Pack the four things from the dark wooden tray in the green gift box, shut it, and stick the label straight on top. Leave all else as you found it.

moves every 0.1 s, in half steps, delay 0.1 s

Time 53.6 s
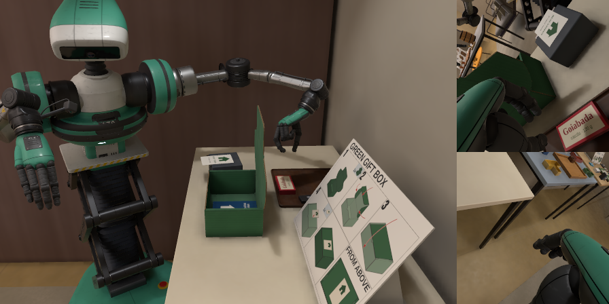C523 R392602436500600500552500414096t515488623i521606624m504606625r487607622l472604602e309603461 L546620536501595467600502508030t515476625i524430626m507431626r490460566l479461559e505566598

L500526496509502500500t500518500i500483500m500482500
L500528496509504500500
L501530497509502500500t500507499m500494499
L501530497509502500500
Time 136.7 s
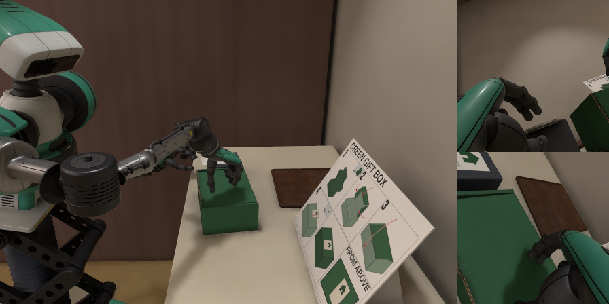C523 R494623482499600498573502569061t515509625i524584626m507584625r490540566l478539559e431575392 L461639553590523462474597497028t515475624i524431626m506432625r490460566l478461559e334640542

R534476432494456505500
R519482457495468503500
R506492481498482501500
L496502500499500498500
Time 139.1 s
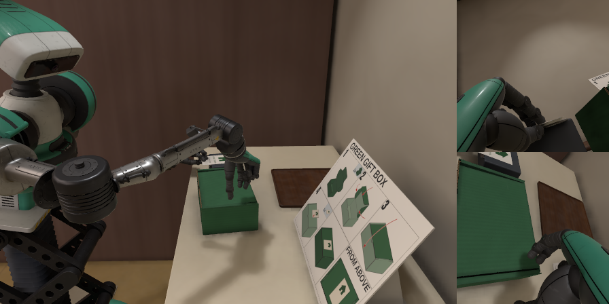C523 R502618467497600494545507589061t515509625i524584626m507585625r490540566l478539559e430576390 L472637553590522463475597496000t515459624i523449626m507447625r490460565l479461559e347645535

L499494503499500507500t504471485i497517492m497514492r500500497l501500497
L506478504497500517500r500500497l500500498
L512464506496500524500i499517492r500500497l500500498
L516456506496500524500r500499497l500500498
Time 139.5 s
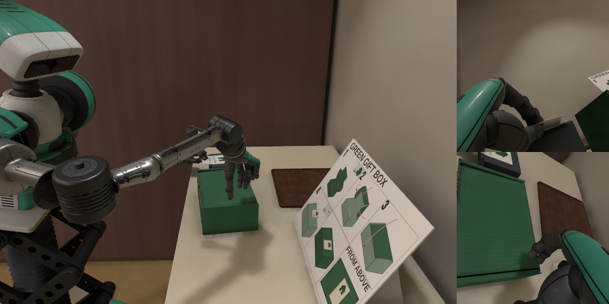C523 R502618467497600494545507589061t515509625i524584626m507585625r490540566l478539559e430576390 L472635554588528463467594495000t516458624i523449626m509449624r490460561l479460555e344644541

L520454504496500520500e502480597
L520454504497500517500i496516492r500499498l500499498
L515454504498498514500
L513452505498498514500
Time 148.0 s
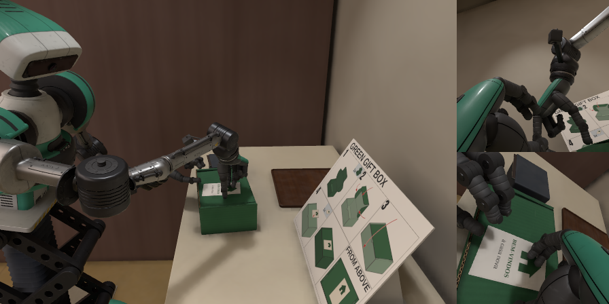C523 R496629487500600496524504597057t515509625i524584625m507579625r490540566l478539559e434581403 L472622496591518462479598497033t515477624i524429625m506430625r490460566l478461559e360636572

Rm498513503
Rm498514503
Ri498502500m498514502 L501504502
R494526492493512503500m499514502 L487496515
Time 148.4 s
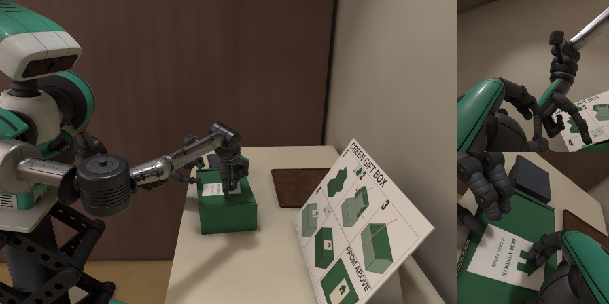C523 R496628487500600496523504597058t515509625i524584626m506580625r490540566l478539559e434581404 L472622496591518462479598497033t515477624i524429625m506430625r490460566l478461559e360636572

R483524488493524503500m499515502 L472486529
R472522487495532503500 L455476544
R465520488495534504500m500511502e495494480 L445470551
R465520483495530504500i501499500e494492483 L446472549
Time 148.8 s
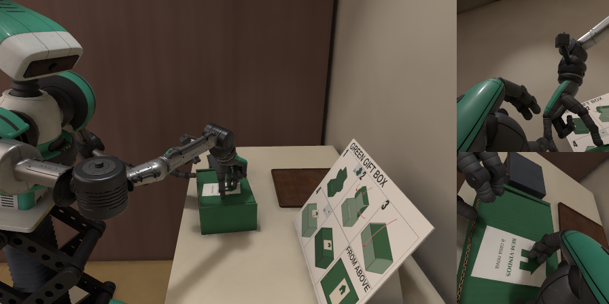C523 R494628486500600496535504593063t515509625i523586626m504589625r490540566l478539559e433580399 L467619501591518462479598497033t515477624i524429625m506430625r490460566l478461559e355631577

R470518479494524505500i501498500m503502502 L455478540
R481518474494514505500m504496502 L474486524
R493520468m504489502
R511520472m503484501
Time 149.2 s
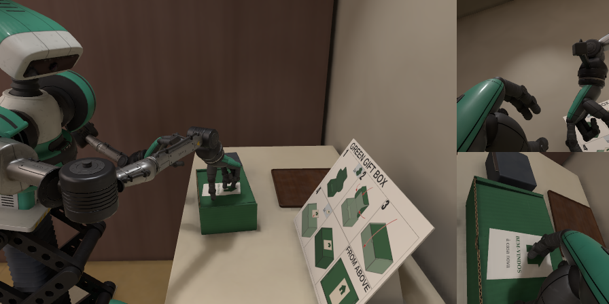C523 R490628483499600497551503586070t515509625i523584626m505602626r490540566l478539559e430578391 L458614510591518462479598497033t515477624i524429625m506430625r490460566l478461559e348621587

R523518480m501480500 L500504500
R530518488m498479500
R531518490m498482500
R518516491m498489500
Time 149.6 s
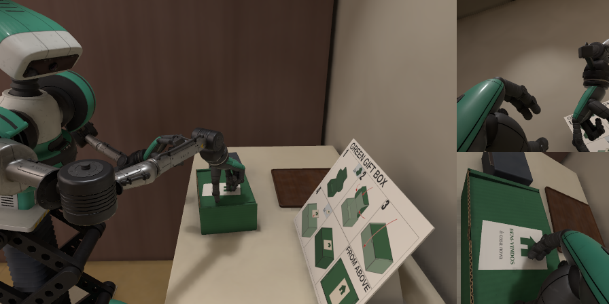C523 R494628480499600496551504586062t515509625i523584626m509587625r490540566l478539559e431578393 L458614510591518462479598497033t515477624i524429625m506430625r490460566l478461559e348621587

R507516492i500501500m498495500
R501516493m498499500
R501516493m499502500
R500516496i498501500m499504500
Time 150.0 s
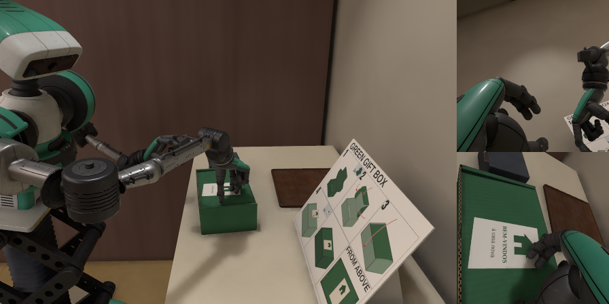C523 R496628480498600496550505586056t515509625i525584625m506576625r490540566l478539559e431579394 L458614509591518462479598497033t515477624i524429625m506430625r490460566l478461559e348621586

R500516513i498502500m500505500
R500518536m500506500
R497518553m501506501
R490518558i500508501m501507501e519504562
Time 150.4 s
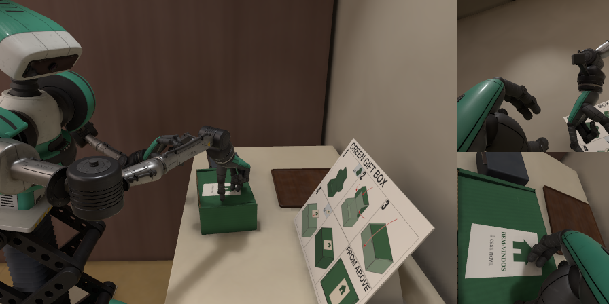C523 R497629484498600496551505586055t515509625i522578625m505579624r490540566l478539559e432579397 L458614509591518462479598497033t515477624i524429625m506430625r490460566l478461559e348621586

R469520542i501509501m501507502e511502537
R447520519i501511501m501508502
R433522504i502510500m501507501
R428522497i502506500
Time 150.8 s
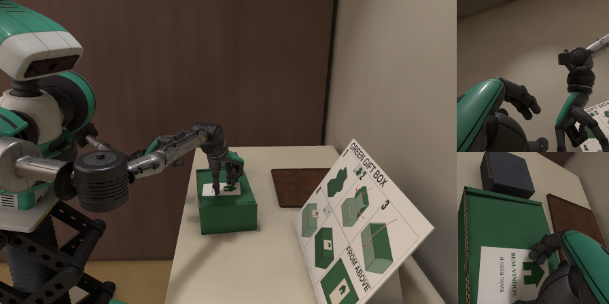C523 R491629492499600496552504586062t515509625i522587626m506585625r490540566l478539559e434577401 L459614509591518462479598497033t515477624i524429625m506430625r490460566l478461559e348621587

R428522497i502501500
R429520495i502498500m502500502
R440520482i502496500m502498502e494504483
R458520465i501496500m502497502e490502476
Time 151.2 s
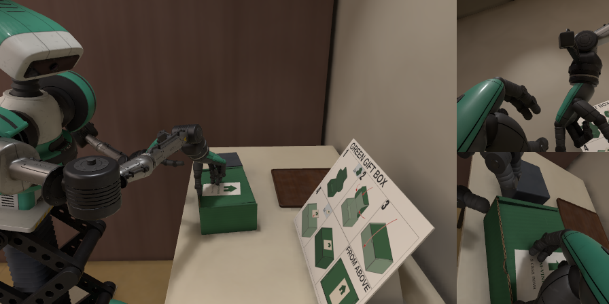C523 R478629492499600496552504586066t515509625i524589625m506590625r490540566l478539559e432577395 L458614509591518462479598497033t515477624i524429625m506430625r490460566l478461559e348621587

R493518463i499496500m502495502
R528518471m501491501
R553518481i499498500m499490501
R559518485m498493501
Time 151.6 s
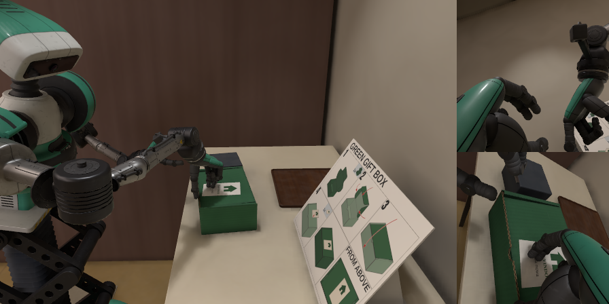C523 R479629487499600496551504586062t515509625i524585625m509586625r490540566l478539559e430577390 L458614510591518462479598497033t515477624i524429625m506430625r490460566l478461559e348621587

R540516472
R514516455
R479518457m498504502
R451518473m498503502
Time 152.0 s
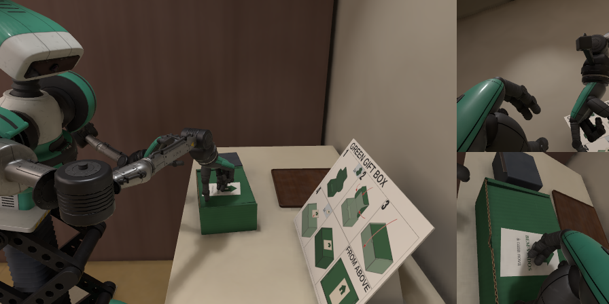C523 R486629482499600496551504586060t515509625i524585625m508582625r490540566l478539559e430578390 L458614510591518462479598497033t515477624i524429625m506430625r490460566l478461559e348621587

R438514486m497501502e491498486
R437504490
R451478477
R468450458m501499501
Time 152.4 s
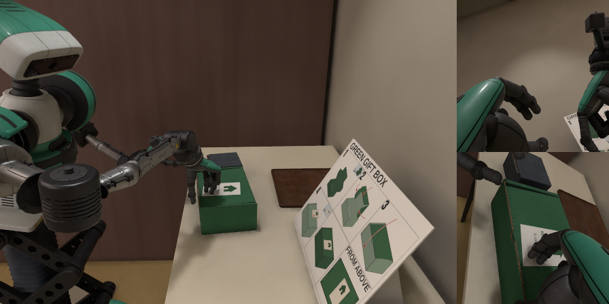C523 R474628478498600494551506586061t515509625i524585625m505585627r490540566l478539559e425576382 L459614509591518462479598497033t515477624i524429625m506430625r490460566l478461559e348621586

R483434424499500503500m501500499
R485442396m501500499
R484450381m501500499
R485452383m501500499e441490442
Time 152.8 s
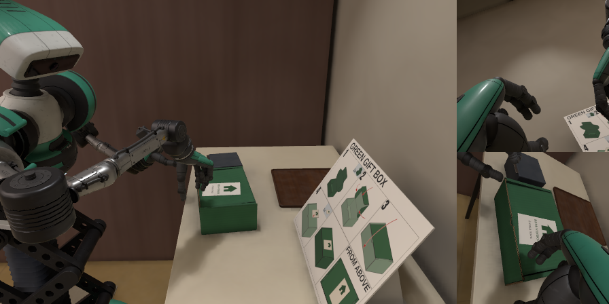C523 R471617463497600494551506586061t515509625i524585625m506584626r490540566l478539559e418573373 L459614509591518462479598497033t515477624i524429625m506430625r490460566l478461559e348621587

R488460401499500503500e450488457
R490468425
R492480457
hold
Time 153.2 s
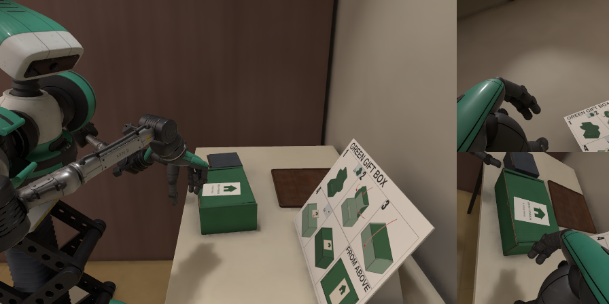C523 R469609444497600495551506586061t515509625i524585625m507584625r490540566l478539559e403571361 L459614509591518462479598497033t515477624i524429625m506430625r490460566l478461559e348621587

hold
hold
R497502499
hold
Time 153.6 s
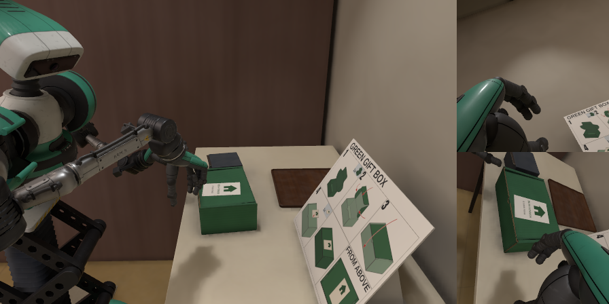C523 R469609444496600494551507586061t515509625i524585625m507584625r490540566l478539559e403571361 L459614509591518462479598497033t515477624i524429625m506430625r490460566l478461559e348621587

hold
hold
hold
hold
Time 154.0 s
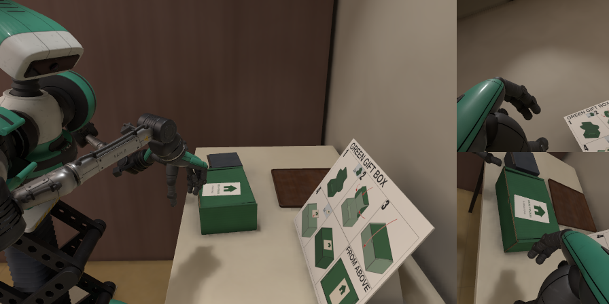C523 R469609444496600494551507586061t515509625i524585625m507584625r490540566l478539559e403571361 L459614509591518462479598497033t515477624i524429625m506430625r490460566l478461559e348621587

hold
hold
hold
hold
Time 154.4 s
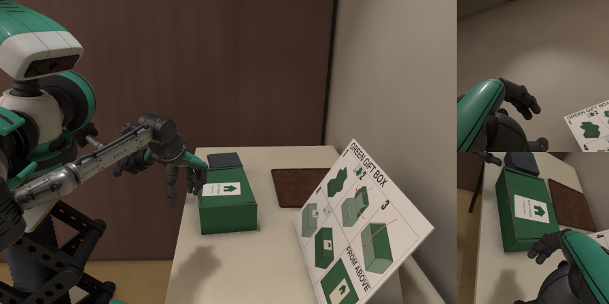C523 R469609444496600494551507586061t515509625i524585625m507584625r490540566l478539559e403571361 L459614509591518462479598497033t515477624i524429625m506430625r490460566l478461559e348621587

done
